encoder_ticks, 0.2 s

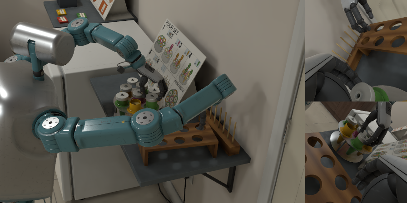R joints 123 40 -85 45 125 -102 -77, 630 -314 132, 0 0 -100, -3 100 0, 48, tips 15 15 124, 21 78 125, 4 78 125. L joints 131 8 -90 87 84 -65 44, 575 -91 131, 3 0 -100, -76 65 -3, 43, tips 15 -15 124, 21 -72 125, 4 -73 126. Torso joints 111. Base. Camera -169 -1404 1055, 42 74 -53, 88 -48 3
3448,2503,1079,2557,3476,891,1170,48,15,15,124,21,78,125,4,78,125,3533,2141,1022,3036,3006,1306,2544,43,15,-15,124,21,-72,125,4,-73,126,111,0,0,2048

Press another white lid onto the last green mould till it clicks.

3448,2502,1079,2557,3476,890,1170,48,15,14,124,21,77,125,4,78,125,3521,2144,1014,3047,2991,1315,2555,28,18,-39,120,20,-59,122,4,-64,123,111,0,0,2048
